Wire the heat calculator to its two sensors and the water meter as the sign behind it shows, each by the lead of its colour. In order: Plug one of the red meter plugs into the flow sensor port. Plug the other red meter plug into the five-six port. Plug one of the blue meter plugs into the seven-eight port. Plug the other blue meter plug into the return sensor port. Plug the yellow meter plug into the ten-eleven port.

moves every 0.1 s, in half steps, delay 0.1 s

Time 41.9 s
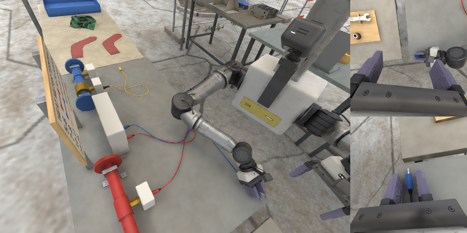C550 R597673293541559430414500450024e517639379 L593608275462591487475503597094e682603266

hold
hold
hold
R500490500
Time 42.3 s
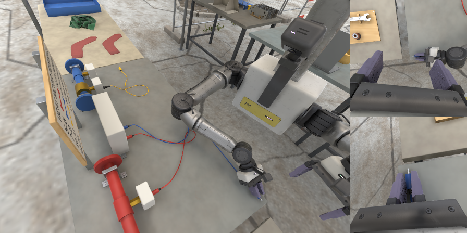C550 R597673293541559430414500450013e517639379 L593608275462591487475503597094e682603266

R499474502
R488454508500504500500
R472440518500506500500
R445440538500510500500e459456549
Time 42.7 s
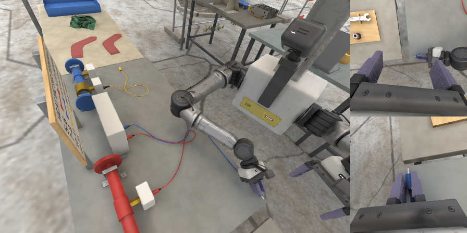C550 R596666295539559429413500451013e516636380 L593608275462591487475503597094e682603266

R420450555500516500500e447462573
R405464567500520500500e440478593
R400474570500520500500e448486600
R400482570500520500500e453486606
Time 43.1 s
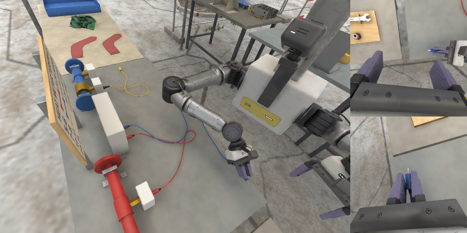C550 R578656307530558425407500462013e506628395 L593608275462591487475503597094e682603266

R397486570500520500500e459492612
R397488570501522498500e468492616
R397492570501522498500e476494616
R397496573502522501500e484494619
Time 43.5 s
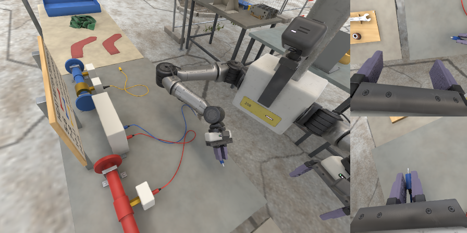C550 R555653322518558421403500478013e496626420 L593609275462591487475503597094e683602266

R396492572502522501500e492492619
R397498573500520500500e501502621
R397496573500520500500e508498621
R400500576500522500500e517496613
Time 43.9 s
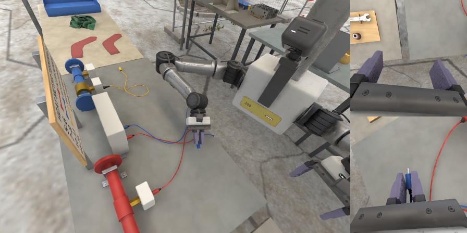C550 R533651339505559419400500493013e494625446 L593608275462591487475503597094e682602266

R402498577500522500500
R403496578500522500500
R402498580500522500500
R404500581502522501500
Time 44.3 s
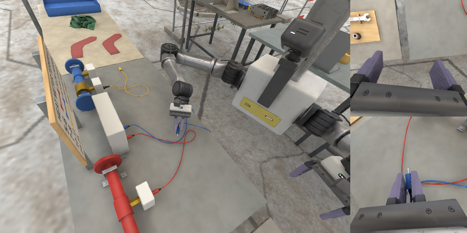C550 R508651358491558419401500512013e501626476 L593608275462591487475503597094e682603266

R405500582502522501500
R407500584500522500500
R407502586500522500500
R410502589500522500500
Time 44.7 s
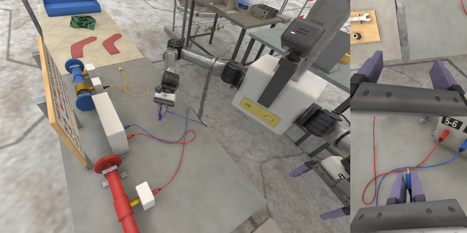C550 R490651374479559422403500526013e508628490 L593608275462591487475503597094e682603266

R412502590500522500500
R413504592500522500500
R415504593500524500500
R416504594502524501500
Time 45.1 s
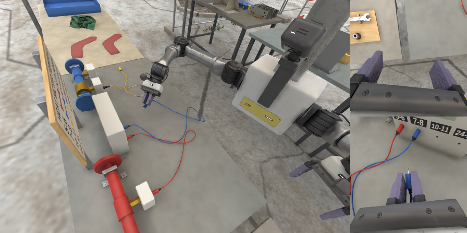C550 R471652394466559426409501542013e518628502 L593608275462591487475503597094e682603266

R418506595502522501500
R421506598500522500500
R422506599500524500500e525508523 Le498500499
R422508599500524500500
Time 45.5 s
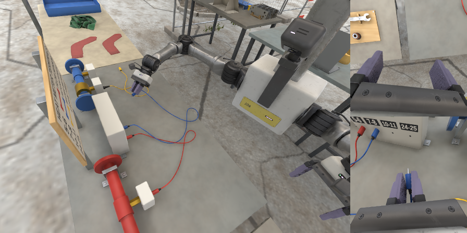C550 R453653416454559433418500557013e525628509 L593608275462591487475503597094e682603266

R422508599500522500500
R421510601500522500500
R422506599502522501500
R422508596502522501500
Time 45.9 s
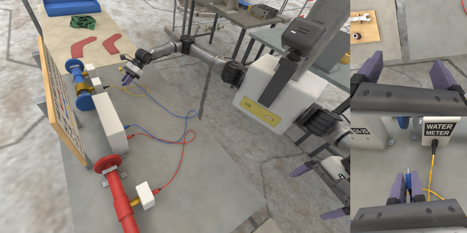C550 R434655440442559443430500571013e528629512 L593608275462591487475503597094e682603266

R422510591500522500500
R432508576500520500500
R442506561502516501500
R448506550502512501500
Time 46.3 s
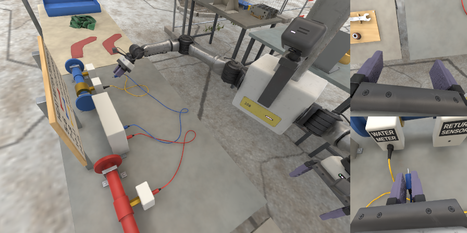C550 R420656456436559451440500580013e526629511 L593608275462591487475503597094e682603266

R453506544500512500500
R452506538500512500500
R449508533500510500500
R446510520500508500500
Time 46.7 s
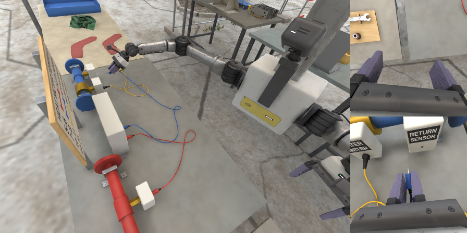C550 R409658466432559457447500585013e521629506 L593608275462591487475503597094e682603266

R448510506500506500500
R458510494
R472506490
R488504493
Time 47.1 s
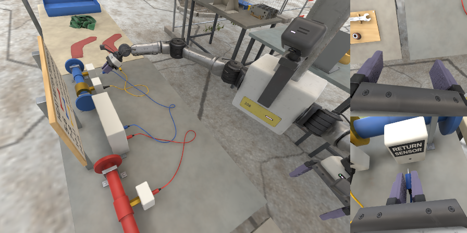C550 R399660467430559459450501586013e513629497 L593608275462591487475503597094e682603266

R497502497
hold
hold
R496500502
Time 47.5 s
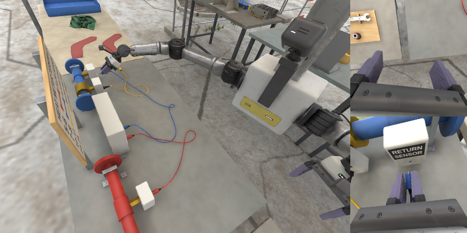C550 R398660466430559459450500586013e512629495 L593608275462591487475503597094e682603266

R492500504
R489498501500502500500
R489498501
R486500498
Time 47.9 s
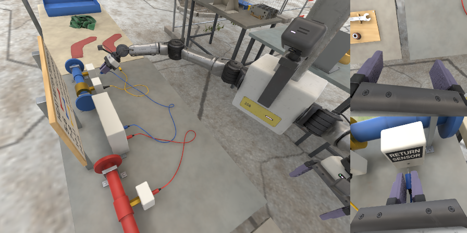C550 R396660466430559460450501587013e510629493 L593608275462591487475503597094e682603266

R485500496
R484500492e485494477
R485500490
R485498490
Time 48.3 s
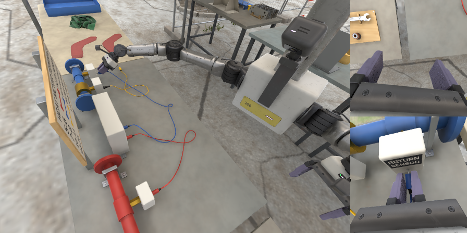C550 R393660465430559460450501587013e508629488 L593608275462591487475503597094e682602266

R485498487
R482496485
R480496481
R477494478
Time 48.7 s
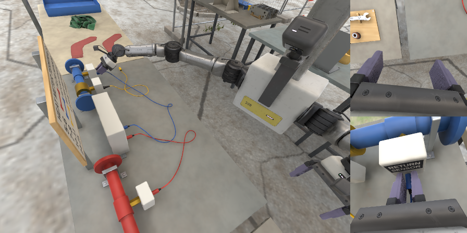C550 R392660464431560460450501587013e505629484 L593609276462592487475503597094e682602266

R475494477
hold
R480494481
R492496491
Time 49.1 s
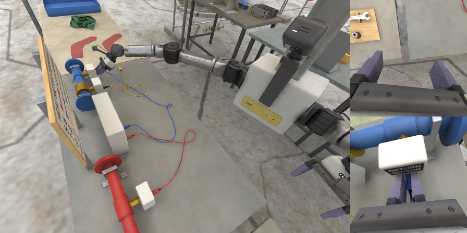C550 R391660464431561460451501587013e503629480 L594609276462592487475503597094e682602266

R502498501
R503500503
hold
hold
